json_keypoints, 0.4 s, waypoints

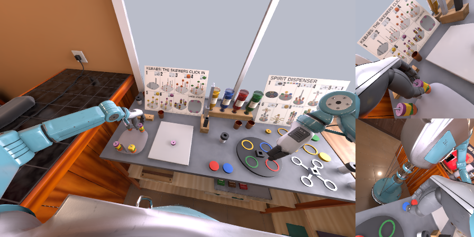R 347 -313 202, 0 0 -100, -59 81 0, 10, tips 15 29 124, 16 65 125, 6 44 74. L 504 291 81, 0 0 -100, -96 29 0, 23, tips 16 -26 125, 22 -64 126, 4 -64 126. Base. Head 9 49. Camera 111 11 621, 65 10 -75, 15 -99 0
{"right": {"points": [346.9, -313.1, 322.2, 355.9, -325.4, 202.2, 338.1, -301.0, 202.2], "thumb": [15.3, 28.9, 124.4], "index": [15.5, 64.6, 125.5], "middle": [6.1, 43.7, 74.5]}, "left": {"points": [503.7, 291.7, 201.5, 483.1, 297.6, 81.5, 524.0, 285.0, 81.5], "thumb": [16.0, -26.1, 125.1], "index": [22.0, -63.6, 125.6], "middle": [4.3, -64.2, 125.5]}, "base": [0.0, 0.0, 0.000], "head": [0.149, 0.849]}

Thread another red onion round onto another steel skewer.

{"right": {"points": [347.1, -313.0, 322.2, 356.1, -325.4, 202.2, 338.2, -300.8, 202.2], "thumb": [14.5, 29.0, 124.8], "index": [14.9, 64.9, 125.9], "middle": [6.2, 44.0, 74.7]}, "left": {"points": [502.8, 290.6, 233.7, 475.9, 298.5, 113.8, 529.1, 282.1, 113.7], "thumb": [15.9, -18.7, 125.0], "index": [22.0, -73.3, 125.5], "middle": [4.2, -73.9, 125.5]}, "base": [-0.6, 0.2, 0.001], "head": [0.151, 0.850]}
